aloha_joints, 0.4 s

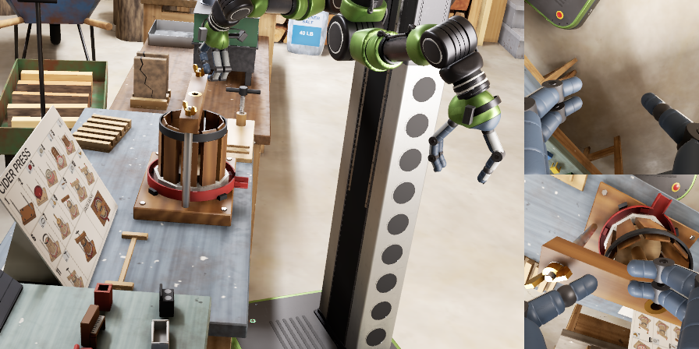R joints -25 -25 124 -44 -105 -82, 304 -209 296, 6 -5 -100, -16 99 -6, 28, tips 0 -22 127, 12 23 130, -12 23 130. L joints 90 -22 133 -23 -78 -145, 39 509 359, 0 0 -100, -60 80 0, 63, tips 0 41 145, 12 -39 146, -12 -39 146. Torso joints 835. Base. Camera 839 1477 905, -35 -83 -44, -93 35 8
[1.571, -0.377, 2.319, -0.407, -1.368, -2.529, 0.50, 0.000, 0.041, 0.145, 0.012, -0.039, 0.146, -0.012, -0.039, 0.146, -0.432, -0.442, 2.160, -0.765, -1.828, -1.438, 0.22, 0.000, -0.022, 0.127, 0.012, 0.023, 0.130, -0.012, 0.023, 0.130, 0.835, 0.000, 0.000, 0.000]

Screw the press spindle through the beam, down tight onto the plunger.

[1.569, -0.376, 2.318, -0.408, -1.368, -2.528, 0.50, 0.000, 0.041, 0.145, 0.012, -0.040, 0.146, -0.012, -0.040, 0.146, -0.433, -0.442, 2.159, -0.767, -1.827, -1.441, 0.30, 0.000, -0.028, 0.130, 0.012, 0.027, 0.131, -0.012, 0.027, 0.131, 0.835, 0.000, -0.001, -0.001]
